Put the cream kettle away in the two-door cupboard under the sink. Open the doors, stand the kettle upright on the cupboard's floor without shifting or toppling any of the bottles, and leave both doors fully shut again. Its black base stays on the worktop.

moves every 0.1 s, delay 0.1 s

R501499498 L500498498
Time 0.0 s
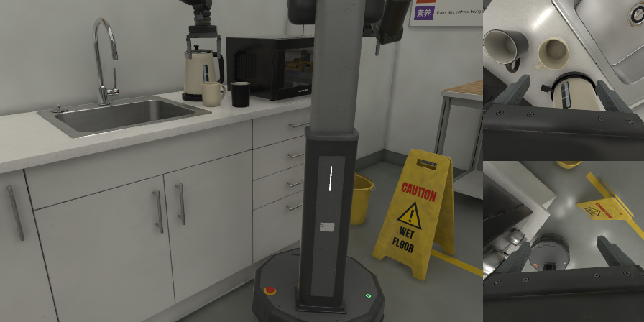C520 R647539718500600500600500490110e649509649 L461534658500600500401500510110e429459594

R506501496501500499500 L497503492499501502500
R513503492503501499500 L492511483497504506497
R521504486504502498500 L487518473495506509500
R526504481505502497500 L483522465494507512491
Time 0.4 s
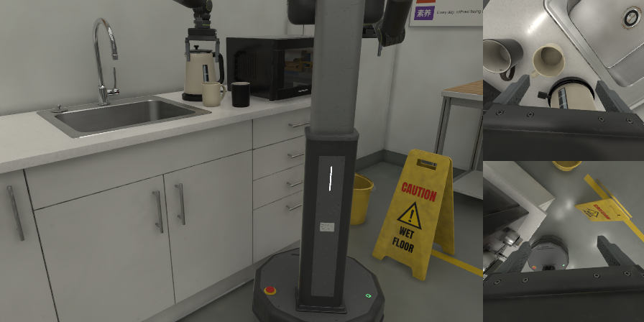C520 R650540716502600503599499489110e650511647 L458538654494600497401495514110e429461593

R527504479505502496500 L480524459493509514500
R526504478505502495500 L478525457492509514485
R522503480504501496500 L478524457492509514500
R516502484503501497500 L478522457493508515493
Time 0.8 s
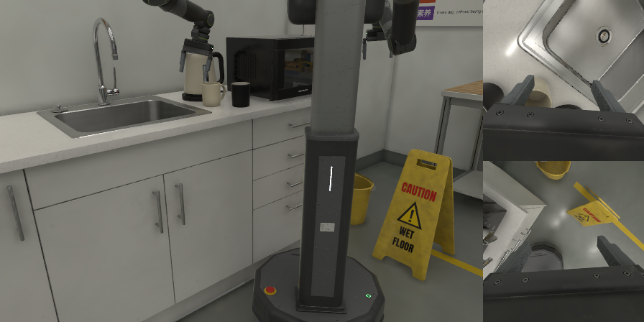C520 R662542707508599510599493486110e658518637 L449550636474596488407478528095e430471583

R510501490 L479520455493508515500
R504500496 L480518454492508515494
L481516454492508515500
L482513454492507515493
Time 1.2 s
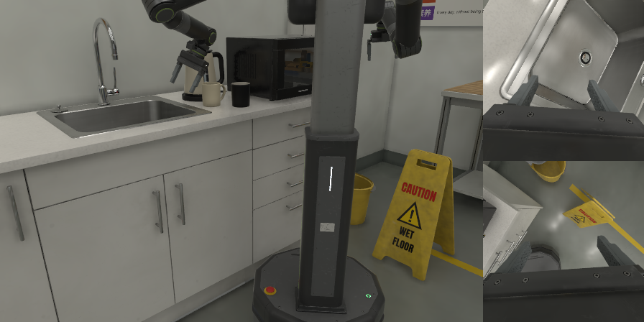C520 R665542704510599512599492485110e661521632 L439559617451586483418462543082e436484566

L484510453491507516500
L486508453491507516494
L488506454491506515500
L490505455491506515494
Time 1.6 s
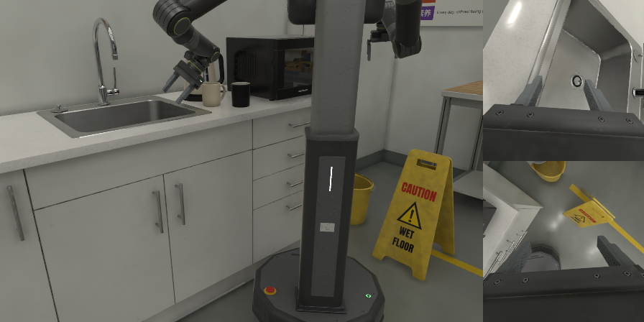C520 R665542704510599512599492485110e661521633 L432563597431569479433451556069e449494546

L493503455490506515500
L495502456490506515494
L497503457490506515500
L500504458490506514493
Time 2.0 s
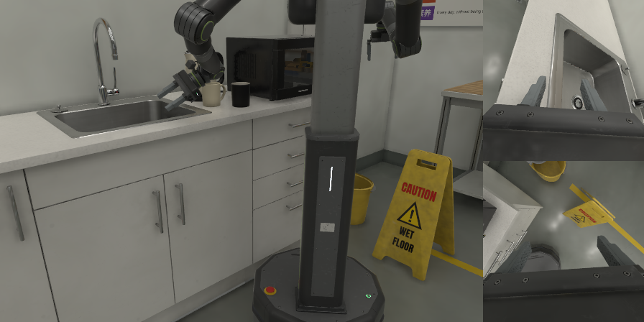C520 R665542704510599512599492485110e661521633 L429565580418551477448448568057e467499530

L503505459490507513500
L505507459489508513493
L508510460489509512500
L511514461489511510493
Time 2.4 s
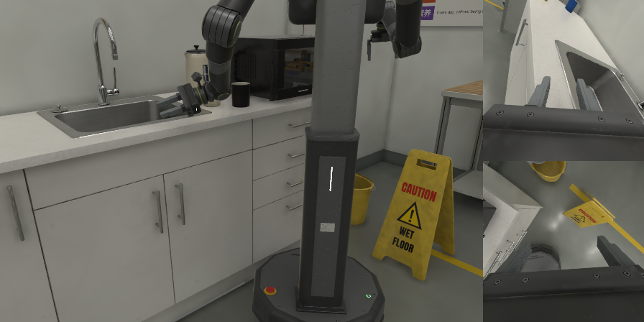C520 R665542704510599512599492485110e661521633 L430568561407529479467451581043e486502519

L512517463489512507500
L513519467489514504497
L512520473490515501500
L511521478490515498500
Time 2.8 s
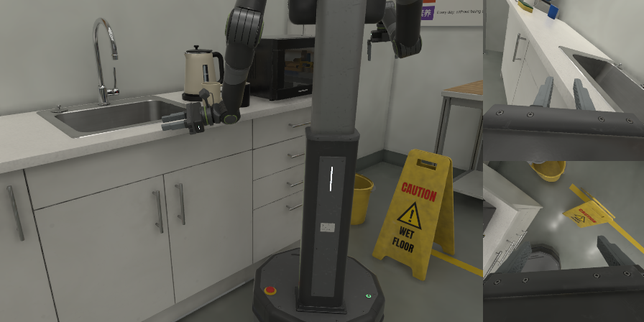C520 R665542704510599512599492485110e661521633 L435575545401516494488463592033e501503515

L507521484491514496500
L503521491491514494500
L500521496491514493500
L499520499492514492500
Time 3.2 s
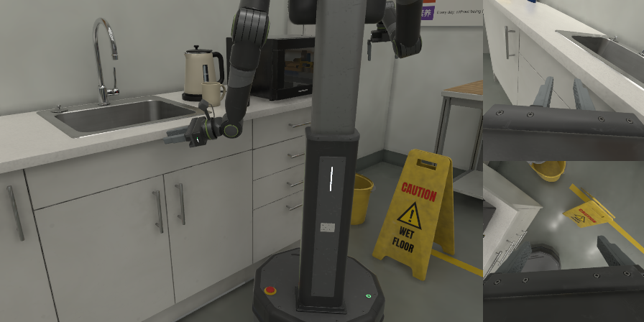C520 R665542704510599512599492485110e661521633 L438586538404523516511479597033e505503515

L498519500492514491500
L497518501491514491500
L496517502491513491500
L496517503492513490500
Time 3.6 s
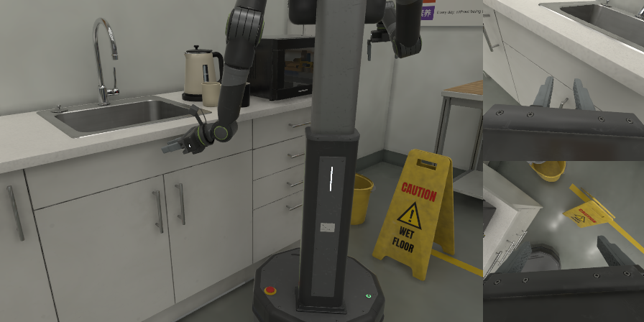C520 R665542704510599512599492485110e661521633 L437594539413538532530490595033e502503515

L496516504492513490500
L496515504491513490500
L496514504491512491500
L497513504491512491500
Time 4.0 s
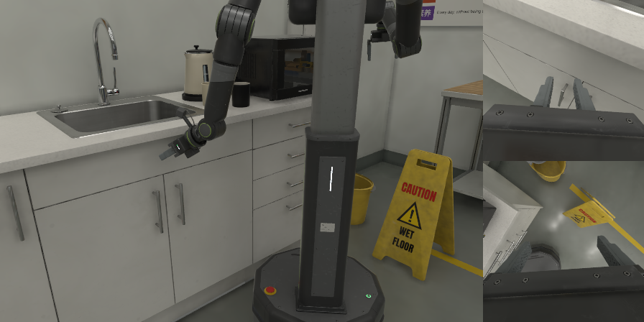C520 R665542704510599512599492485110e661521633 L436601541427555541547496588033e496501515

L498510503492510492500
L498507500494507494500
L499504499497504496500
hold
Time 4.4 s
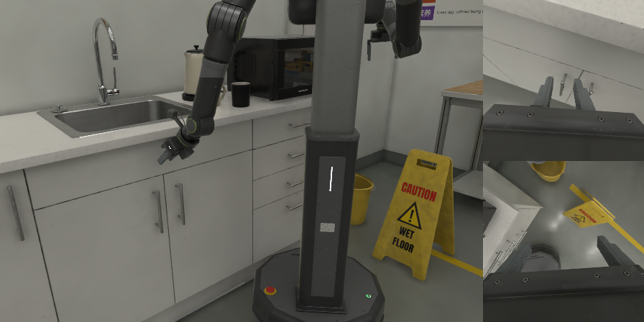C520 R665542704510599512599492485110e661521633 L435605542439566544558500581033e490499516

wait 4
R500499498 L501500499
hold
R501499498
hold
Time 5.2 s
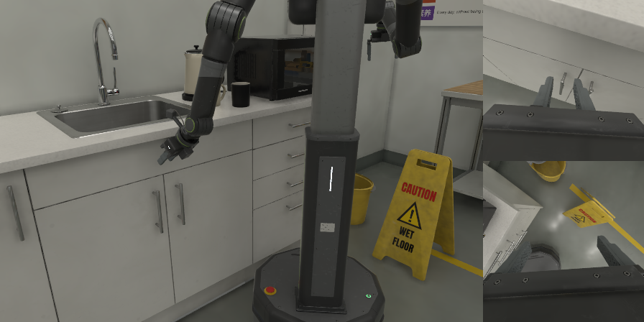C520 R665542704510599512599492485110e661521633 L435605542440567544559500581033e489499516

hold
hold
R500501499 L500501498
R500506499e499507500 L500506498e500506500
R500512498e500514500 L500513499e500513499
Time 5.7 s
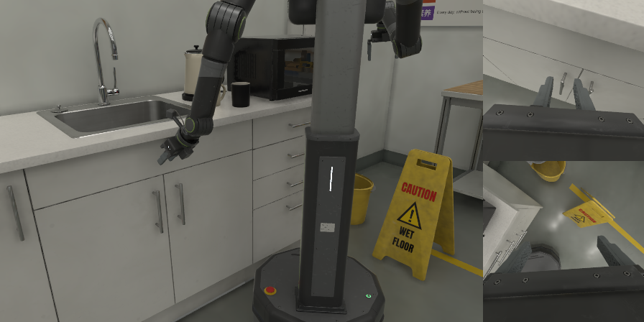C520 R665542704510599512599492485110e661521633 L435606542440567544559500581033e489499516

R500517498e500519500 L500518500e500518499
R500521499e499521499 L500521499e500522501
R500525499e498522498 L500525499e501525503
R500524499e499522498 L500524499e501525503
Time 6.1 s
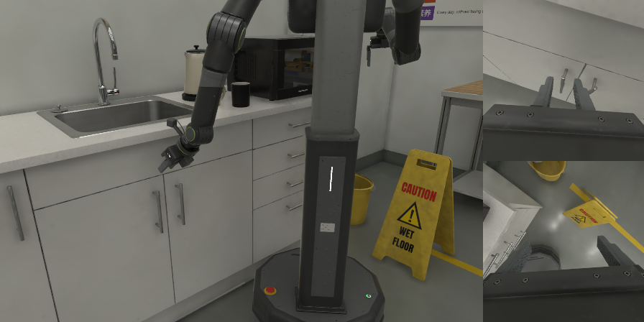C520 R665550704510599512599492485110e661529632 L435614542440567544559500581033e489507517

R500521499e499521499 L500521499e500521501
R501519499e500520500 L500520500e500520500
R501519499e500520500 L501520500e500520500
R500517499e500520500 L501519499e500519499
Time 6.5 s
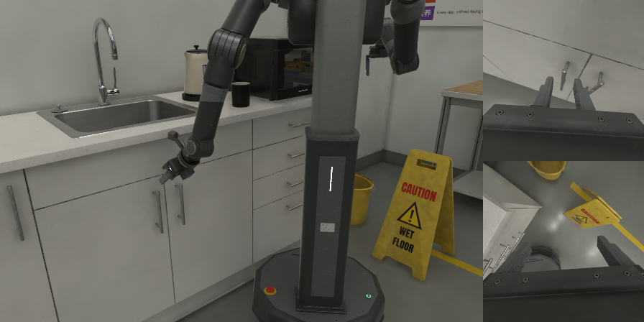C520 R665560704510599512599491485110e661538632 L435624542440567544559500581033e489517517

R500517499e500520500 L500518499e500519499
R500518499e500520500 L500519499e500519499
R500520499e499521500 L500521499e500521500
R500520499e499521500 L500521499e500521500
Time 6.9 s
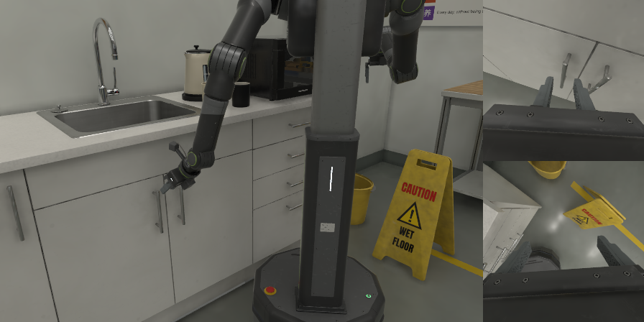C520 R665569704510599512599492485110e661547632 L435632542440567544559500581033e489526517

R500520499e500521499 L500520500e500520500
R500519499e500520500 L500519499e500519499
R501518499e500520500 L500518499e500518499
R501515499e501519501 L500515499e500515497
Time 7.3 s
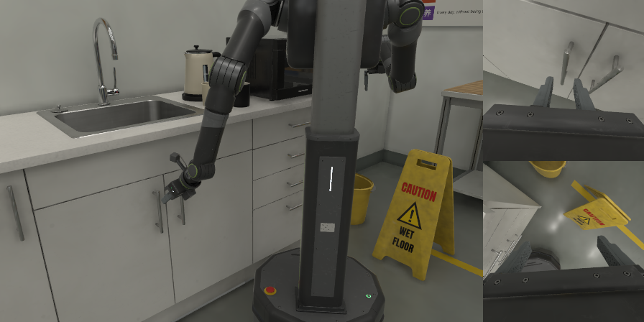C520 R665578704510599512599492485110e661556632 L435642542440567544559500581033e489536517

R500509499e501514502 L500510499e500510496
R500503499
L500501499
hold
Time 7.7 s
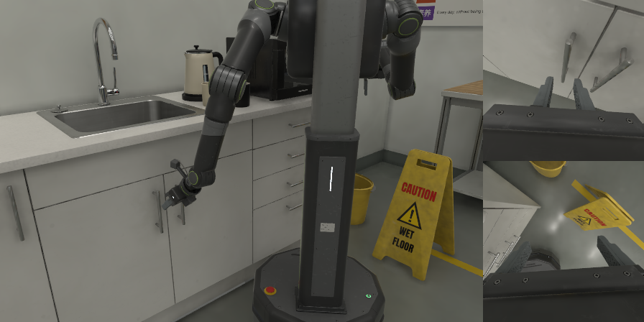C520 R665583704510599512599492485110e661562633 L435646542440567544559500581033e489540516

hold
hold
L494503504
L486505509
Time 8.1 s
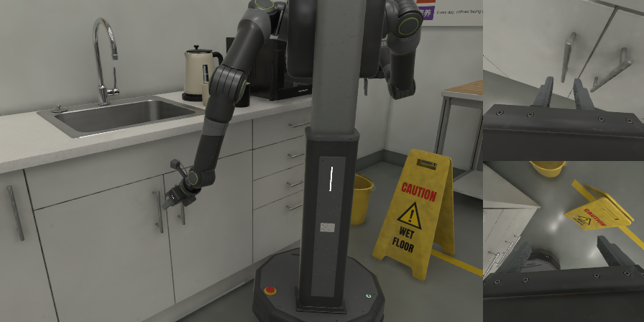C520 R665583704510599512599492485110e661562633 L435646542440567544559500581033e489540516

L483506512
L483506512
L485505511
L486505510
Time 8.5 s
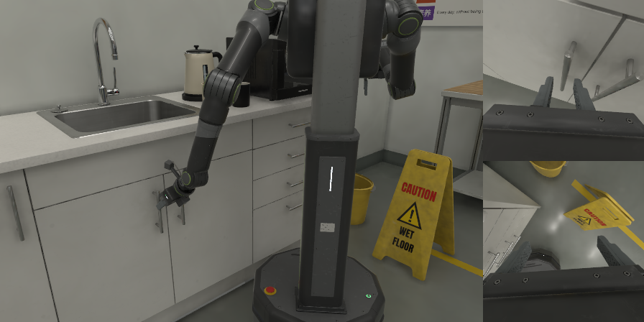C520 R665583704510599512599492485110e661562633 L428649547440567544559500581033e485543520

L488504508
L490503507
L494502503
hold
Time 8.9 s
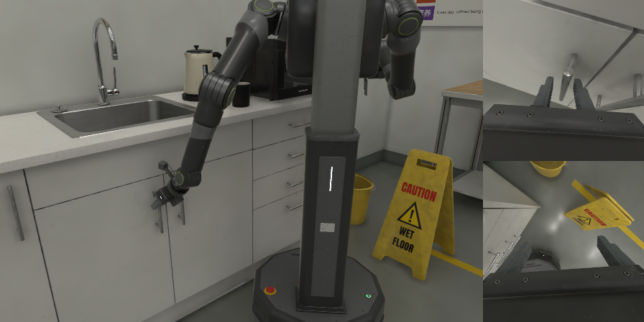C520 R665583704510599512599492485110e661562633 L422651551440567544559500581033e481546524

hold
L500499500500500501467
hold
hold
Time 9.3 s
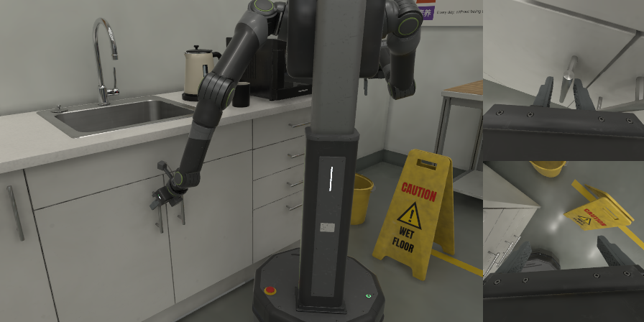C520 R665583704510599512599492485110e661562633 L422651551440567544559500581033e481546525

L501500499
hold
hold
hold
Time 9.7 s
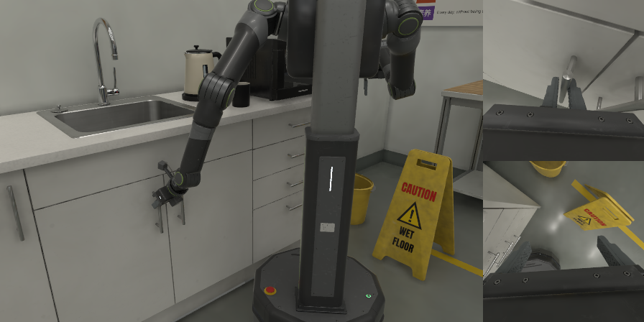C520 R665583704510599512599492485110e661562633 L422651552440566544559500581011e481546525

hold
hold
hold
L502499492500498500500
L506499485499496500500
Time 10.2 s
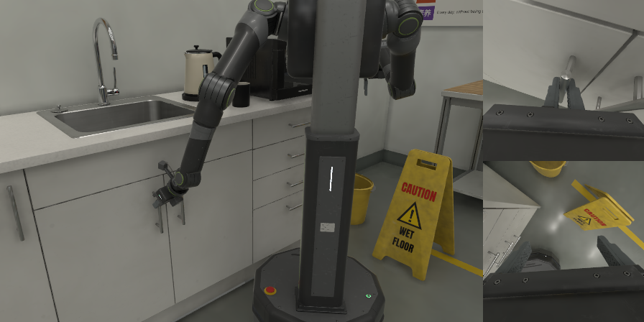C520 R665583704510599512599492485110e661562633 L422651552440566544559500581012e481546525

L510499477499494500500
L513499469500492500500
L517499460500490500500
L517499455500488500500
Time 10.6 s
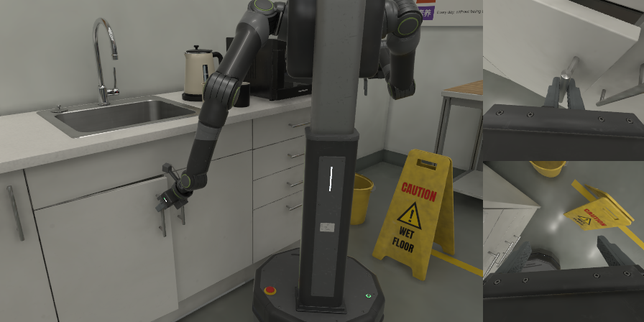C520 R665583704510599512599492485110e661562633 L427651543436566539552500585012e485546522

L514499453499488499500
L512499452499488499500
L509499451500487500500
L506499450500487501500
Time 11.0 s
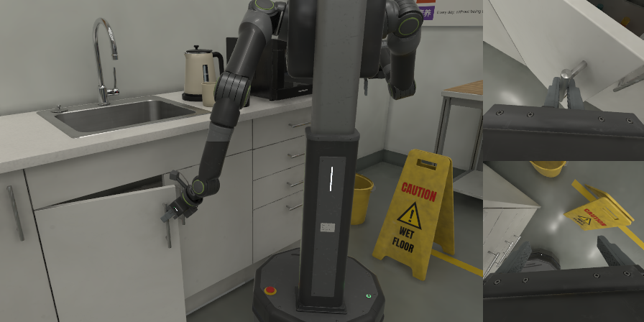C520 R665583704510599512599492485110e661562633 L434651527432567530540500592011e492545518

L503499451500488500500
L501499453500488500500
L499499461500489500500
L497499470500491500515
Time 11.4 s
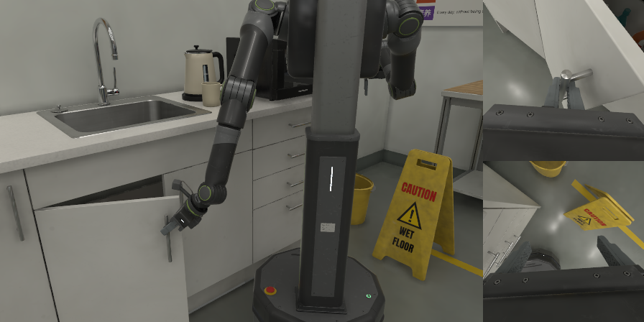C520 R665583704510599512599492485110e661562633 L438651506428567518524500597011e496548519

L497499483500495501500
hold
L496499498
hold
L496499499500499500500
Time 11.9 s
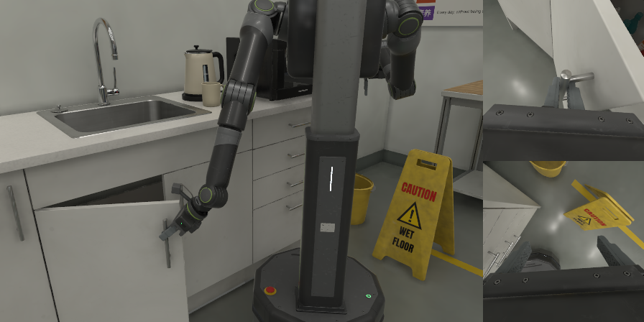C520 R665583704510599512599492485110e661562633 L438651498427567512517500599011e497551521

hold
hold
hold
hold
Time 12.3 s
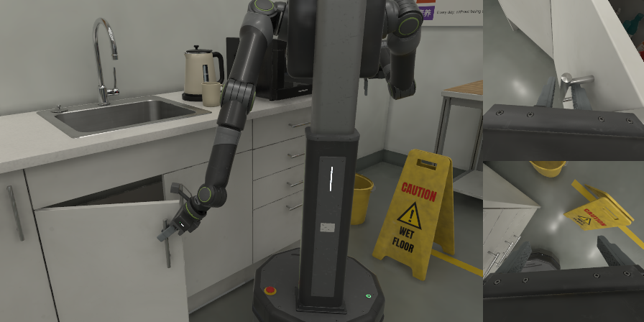C520 R665583704510599512599492485110e661562633 L437651498426567512516500599026e496550521

L508498497
L518496496500500500500
L523494495
L525495496
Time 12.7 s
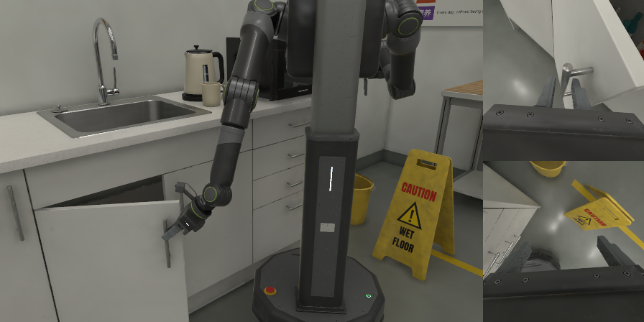C520 R665583704510599512599492485110e661562633 L442649498426567512516500599026e499548519

L529500499500499500500
L533507503499498500500
L531516514499496501500
L526522525500495503503
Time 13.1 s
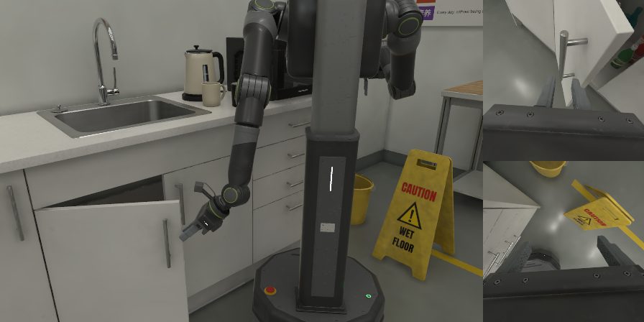C520 R665583704510599512599492485110e661562633 L455651498426567509514501599026e507546515

L515525535501495503500
L504526539501495503500
L498525541501495503500
L496523542501495502503
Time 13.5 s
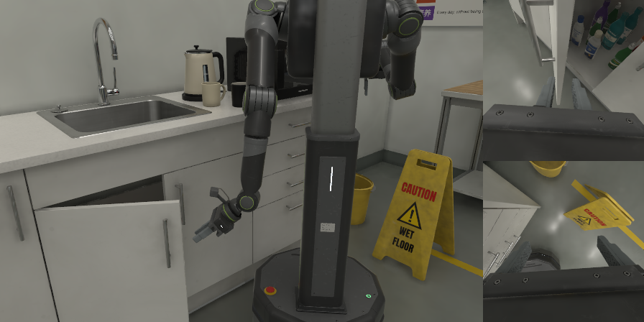C520 R665583704510599512599492485110e661562633 L461662514422563504506501600029e512555522

L494521543501494502500
L493520543501494502500
L494519544500494501500
L495518544500494501500
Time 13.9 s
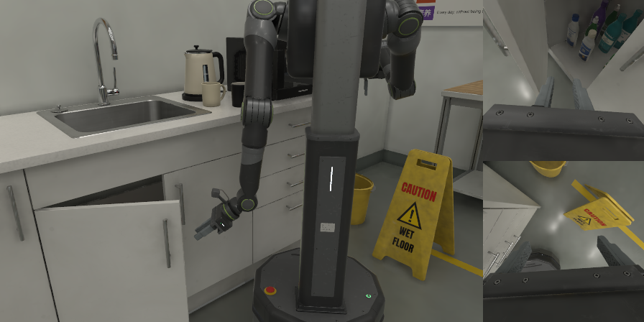C520 R665583704510599512599492485110e661562633 L459670531420560499498499600030e510564532

L495517545501494500500
L494515544500494500500
L495513543500494499500
L496512541500494499500
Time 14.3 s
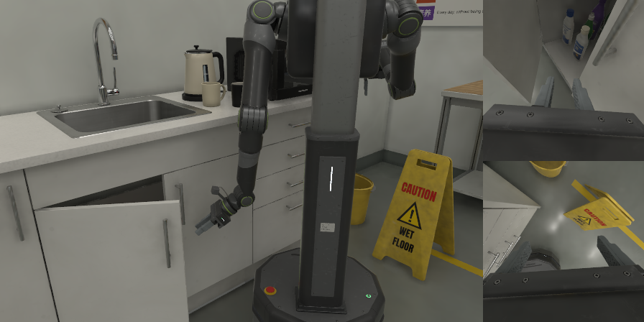C520 R665583704510599512599492485110e661562633 L456677551420560491489499599030e508573545

L497509532500495499500
L498505522500496499500
L499502510
hold
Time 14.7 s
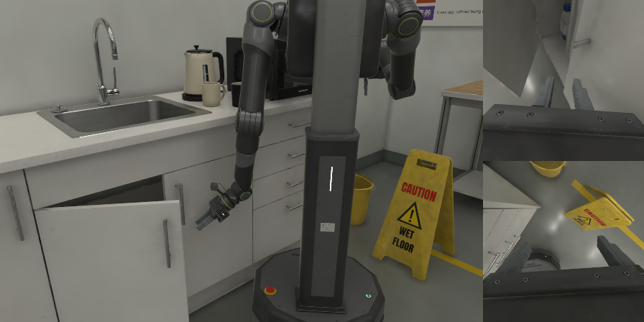C520 R665583704510599512599492485110e661562633 L455681567422561485481500598030e505578556

hold
L500500500
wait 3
L499500500
hold
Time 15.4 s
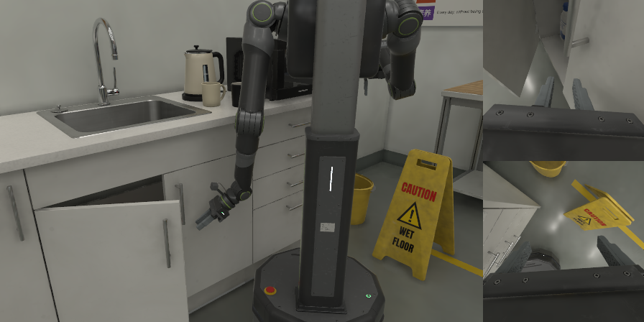C520 R665583704510599512599492485110e661562632 L455681567422561485481500598030e505578556

hold
hold
R500498499 L500498500
R500493499e499494500 L500493500e500493500
R500486499e499486500 L500487499e500486502
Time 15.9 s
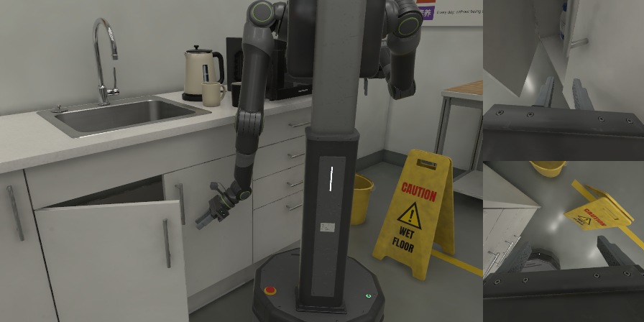C520 R665582704510599512599492485110e661562633 L455681567422561485481500598030e505578556

R500480499e499481500 L500481499e500481500
R499475499e500479502 L500476500e500478494
R500475499e500479502 L500476499e500478494
R500478499e500480501 L500479498e500479498
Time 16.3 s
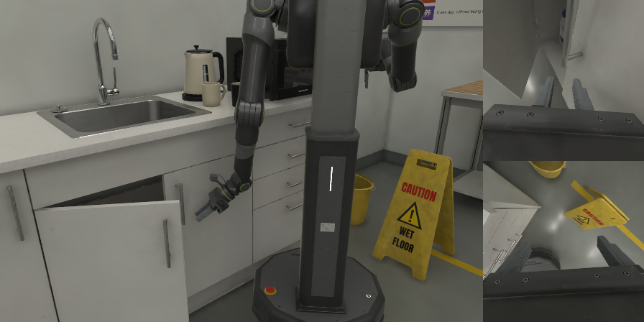C520 R665573704510599512599492485110e661554633 L455671567422561485481500598030e505570554

R500480499e499481500 L500481499e500481501
R500480499e499480500 L500481500e500481501
R500480499e499480500 L500480500e500480501
R500479499e499480500 L500479500e500479500
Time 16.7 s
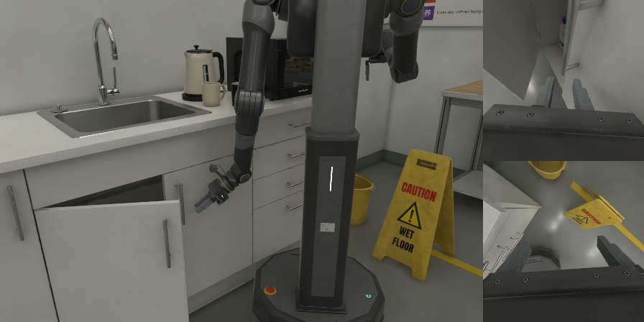C520 R665564704510599512599492485110e662545633 L455663567422561485481500598030e505561554

R500480499e499480500 L500481499e500480501
R500479499e499480501 L500480499e500480500
R500480499e499480500 L500480500e500480501
R500481499e499480500 L500482499e500481503
